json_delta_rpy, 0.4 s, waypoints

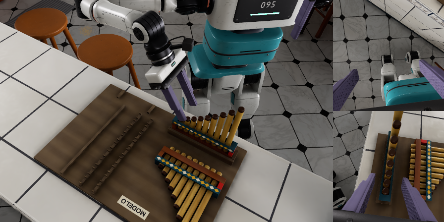R 402 -302 1050, 33 38 -86, 76 -66 0, 56. L 289 98 1200, 0 0 -100, 0 -100 0, 128. Base. Camera 894 -470 1668, -62 14 -77, 17 98 4

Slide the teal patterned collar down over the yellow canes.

{"right": {"position": {"x": -67.8, "y": -78.7, "z": 48.4}, "rotation": {"roll": -0.2, "pitch": 0.4, "yaw": 0.1}}, "left": {"position": {"x": 0.0, "y": -0.1, "z": 0.0}, "rotation": {"roll": 0.1, "pitch": -0.1, "yaw": 0.0}}, "base": {"forward": -0.1, "left": 0.0, "turn_left": 0.0}}
